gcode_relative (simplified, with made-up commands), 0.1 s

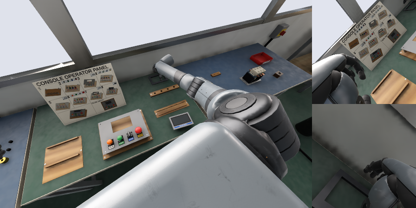R 705 -438 55, 2 -1 -100, 99 -16 2, 96, tips 17 -17 120, 30 110 121, 6 112 122, -18 111 119. L 419 393 291, 0 0 -100, -91 42 0, 19, tips 18 -21 108, 26 -70 109, 6 -44 75, -13 -40 67. Base. Head -33 57. Camera 108 -38 715, 45 -29 -84, -54 -84 0

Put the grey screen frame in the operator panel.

T1 G91 G1 X-0.5 Y-0.3 Z-11.6
T2 G91 G1 X0.0 Y0.0 Z0.0 A0.0 B0.0 C0.0 S19.5
